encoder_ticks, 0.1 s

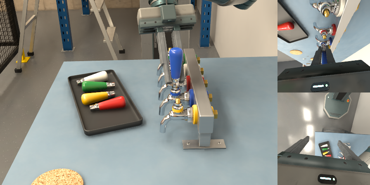R joints 119 45 -90 118 -63 98 -106, 477 -212 361, 0 0 -100, 0 100 0, 128. L joints 63 7 -56 73 17 -90 60, 845 62 110, 62 16 -77, -24 97 1, 18. Torso joints 737. Camera 1564 72 471, -87 -11 -48, -11 99 -4
3400,2564,1021,3386,1336,3166,844,128,2764,2124,1416,2884,2242,1024,2732,18,737

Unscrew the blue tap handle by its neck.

3399,2564,1021,3385,1335,3166,844,128,2805,1999,1435,2681,2133,936,2935,7,737
